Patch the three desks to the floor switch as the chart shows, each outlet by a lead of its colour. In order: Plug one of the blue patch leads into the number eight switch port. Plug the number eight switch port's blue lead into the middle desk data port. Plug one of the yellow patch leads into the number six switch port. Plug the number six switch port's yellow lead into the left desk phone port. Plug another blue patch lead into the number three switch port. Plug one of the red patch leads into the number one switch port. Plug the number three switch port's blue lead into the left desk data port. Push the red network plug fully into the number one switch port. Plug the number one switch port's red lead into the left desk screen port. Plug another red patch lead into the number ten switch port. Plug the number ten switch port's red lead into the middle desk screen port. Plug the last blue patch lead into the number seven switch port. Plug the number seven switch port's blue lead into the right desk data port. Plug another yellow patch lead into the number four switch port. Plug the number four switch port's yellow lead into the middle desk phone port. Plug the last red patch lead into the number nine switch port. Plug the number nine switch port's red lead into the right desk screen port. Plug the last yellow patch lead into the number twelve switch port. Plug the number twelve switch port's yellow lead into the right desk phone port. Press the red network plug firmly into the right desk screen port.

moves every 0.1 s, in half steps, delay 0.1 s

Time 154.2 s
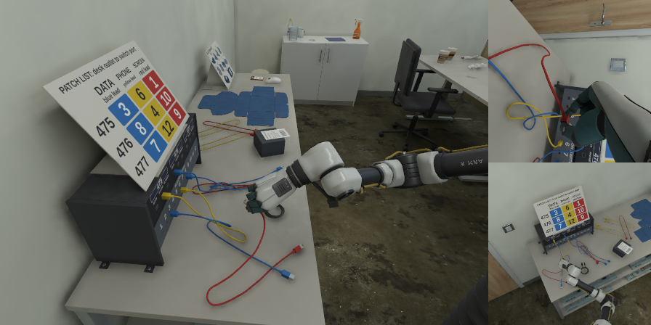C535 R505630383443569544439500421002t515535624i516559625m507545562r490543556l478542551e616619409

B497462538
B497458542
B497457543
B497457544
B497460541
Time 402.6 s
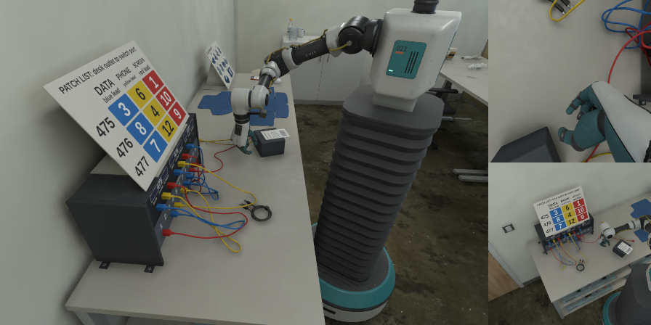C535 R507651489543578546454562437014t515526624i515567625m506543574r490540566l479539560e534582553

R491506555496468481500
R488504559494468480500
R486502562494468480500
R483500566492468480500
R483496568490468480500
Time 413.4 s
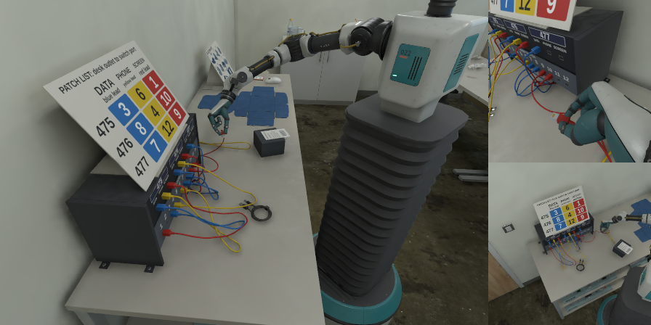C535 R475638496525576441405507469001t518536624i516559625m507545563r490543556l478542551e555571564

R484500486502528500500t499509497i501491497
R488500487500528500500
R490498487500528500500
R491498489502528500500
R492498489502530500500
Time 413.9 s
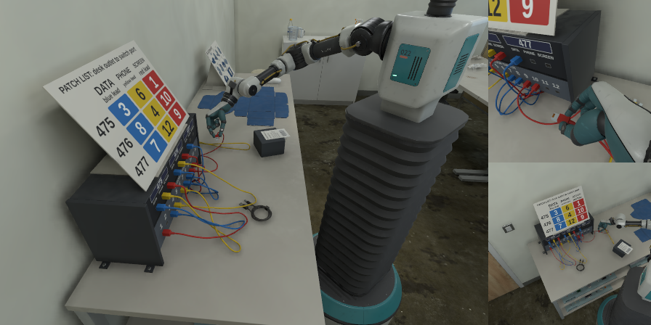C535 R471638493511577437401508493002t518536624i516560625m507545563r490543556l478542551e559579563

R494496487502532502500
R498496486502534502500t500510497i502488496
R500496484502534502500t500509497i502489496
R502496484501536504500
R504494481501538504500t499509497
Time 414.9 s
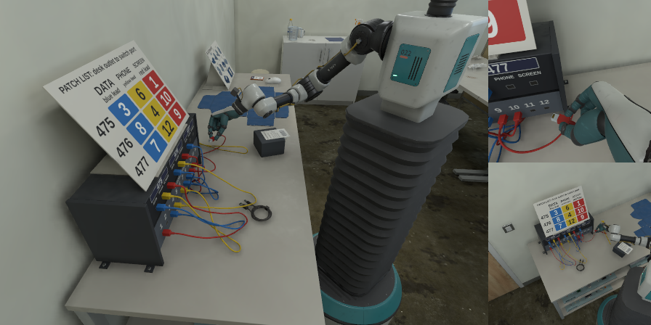C535 R469637486468578446416503554002t517535624i516559625m507545563r490543556l478542551e571609546

R503484479503538504500t501520492i503479491
R503484479502538502500t502522491i504477490
R505482477500538502500
R507480477500540502500t501518493i504481492
R507478477502540502500t500511496i502488495
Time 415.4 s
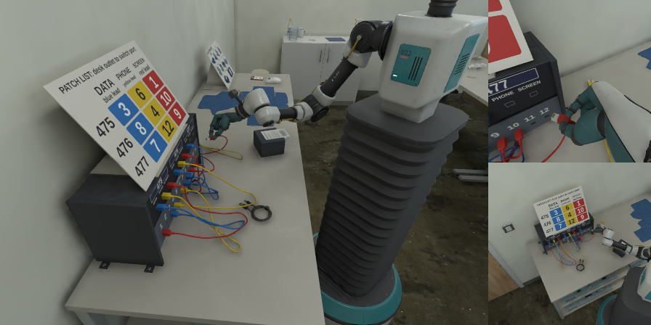C535 R469633481450577460439502579001t517536624i516559625m507545563r490543556l478542551e573622522

R507476477502538500500t501513495i503485494
R505476479500538500500t500512496i501488495
R505476479500540502500t500509497i501491497
R505476479502540502500
R505476477502538500500
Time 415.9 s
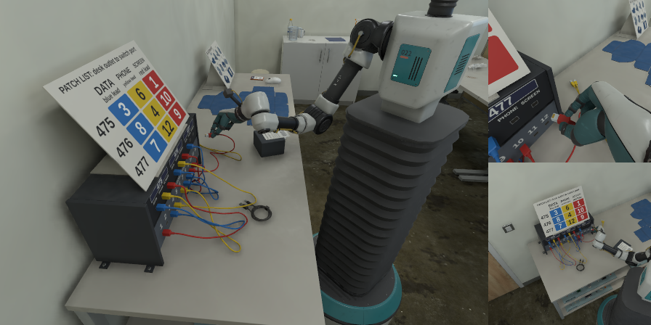C535 R470628477439577480470501595002t517535624i516559625m507545563r490543556l478542551e572624498

R505476477500538500500
R503478479500538500500
R497480480502538502500
R482492486502528502500
R469504494500518500500
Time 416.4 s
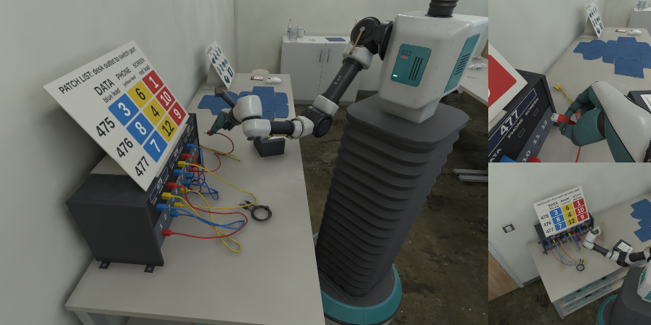C535 R469623472436576503503500600002t517535624i516559625m507545563r490543556l478542551e566617481

R468510502500506500500
R474508503
R488504504
R498498500
hold
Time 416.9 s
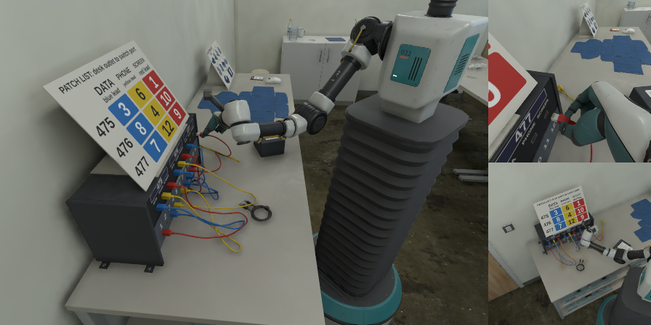C535 R462626472436576506508500600002t517535624i516559625m507545563r490543556l478542551e560612478

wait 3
R502496502
R502496502
hold
hold
R494494501501500494500
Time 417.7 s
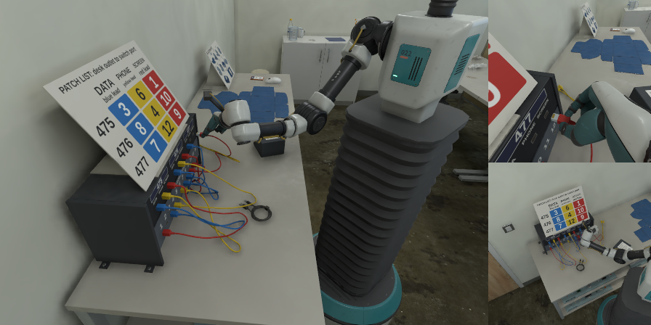C535 R462626472436576505508500600002t517535624i516559625m507545563r490543556l478542551e560612478

R486492502500500488500
R486492502502500486500
R490494501502500488500
R494494501501498492500
R494494499
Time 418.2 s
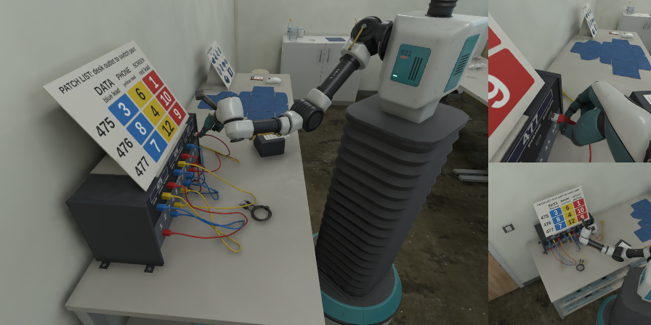C535 R459626473443582506508497600002t517535624i516559625m507545563r490543556l478542551e555608477

R494496501
R494496501
Rt501511497i502489496
Rt502513496i502486495
Rt503515495i503484494
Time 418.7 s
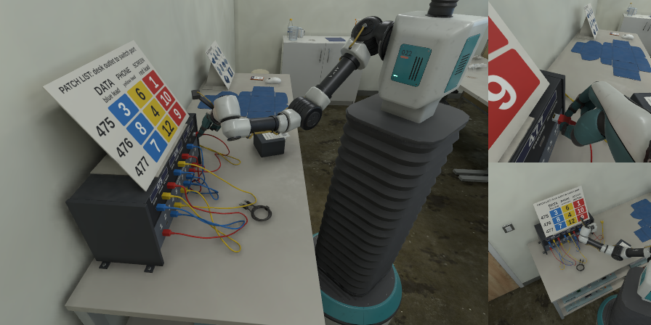C535 R458625473444583506507498600002t516535624i516559625m507545563r490543556l478542551e553607476

Rt503518494i503482493
Rt502515495i503484494
Rt502517494i503482493
R498496498500502500500t503527488i505473487
R492496497500506500500t504532484i507468483
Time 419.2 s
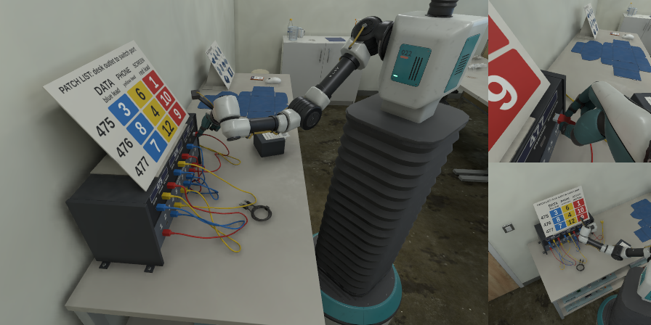C535 R458625473444583506507498600001t517536624i516559625m507545563r490543556l478542551e553607476

R485498496500510502500t505533484
R481500496500510502500t505532484i507468482
R479500497
R475500497500504502500
R473500497
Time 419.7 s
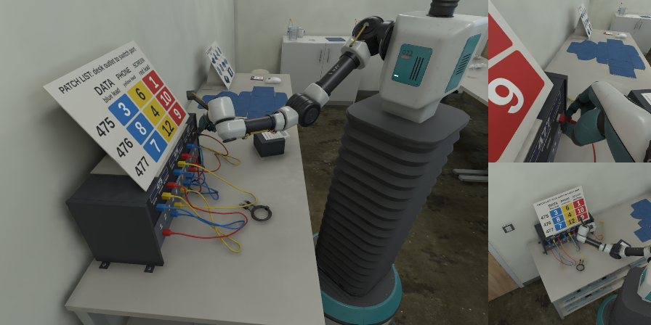C535 R456625473445583510514497599000t515537623i516559625m507545563r490543556l478542551e550602473

R477500497
R479502497t506531485i507467483
R481500496
R486500498498496500500
R494500501500494500500
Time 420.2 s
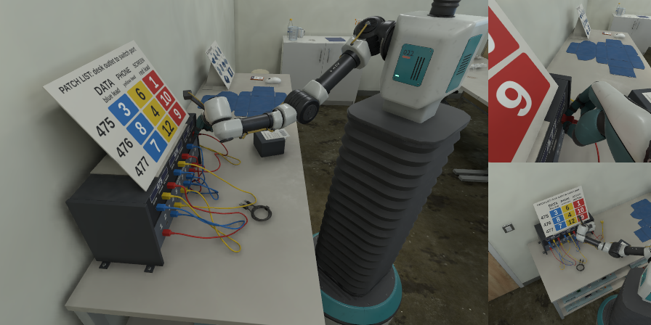C535 R454625473445583511515497599000t511539622i515561625m507545563r490543556l478542551e548599472

R498500500500494502500
hold
hold
hold
R498498498t503516494i503481493
R501496496t499500500i500499500
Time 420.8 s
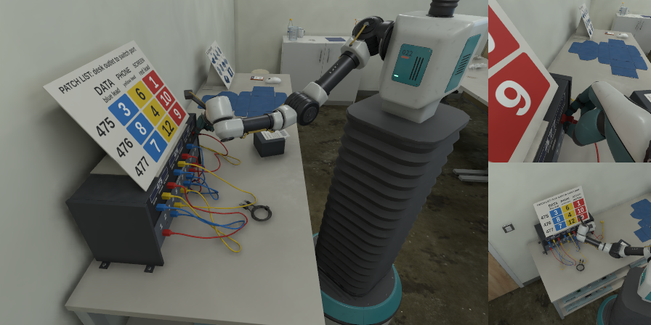C535 R454625473444583509513497599000t511539623i515561625m507545563r490543556l478542551e549601473

R503496496500500500500t500498500i500502500
R507494495t500496500i500504500
R516488496t502491500i500505499m500500502r500499502l500499501
R528480494t503491501i500505499m500497504r500498506l501498505
R545466492i500503500m500498507r500499504l500499503
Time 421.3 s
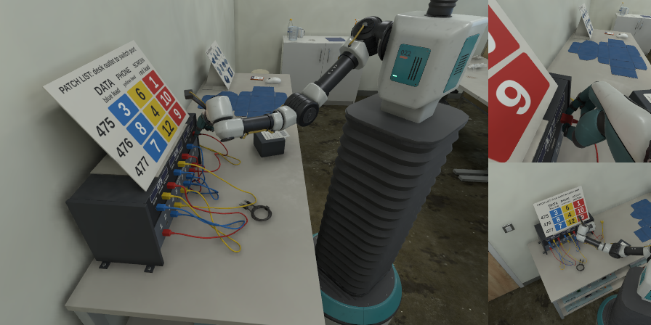C535 R455624472445583509513497599006t511534623i515566625m507545563r490542556l478542551e550602473

R559456492t502497501i500499500m500499507r500499503l500498505
R561454504505490495500m500501506r500499505l500499504
R551462520513480488500i500498500
R530476530516472486500m500500502r500500504
R513488535518470485500m500500502l501500501
